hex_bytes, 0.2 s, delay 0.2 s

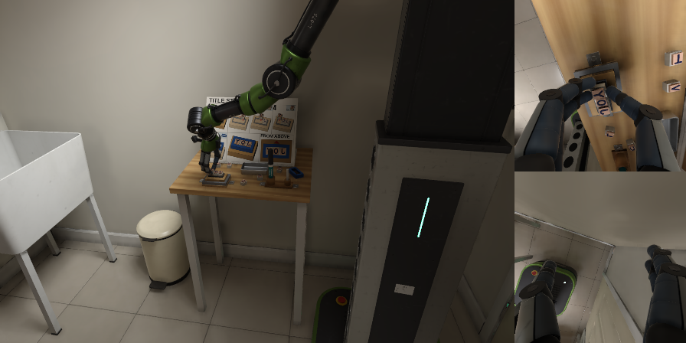R 778 488 1243, 9 94 33, 96 -17 22, 126, tips 0 -75 146, 12 74 147, -12 74 147. L -206 594 1131, -9 100 0, 48 4 87, 16, tips 0 17 146, 12 -15 147, -12 -18 147. Base. Camera 652, -2 48 88, 100 3 0

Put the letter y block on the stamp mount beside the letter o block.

800800800800800800000800800800800800800800800800803804827800800800E45800800800800800800800800800800800800
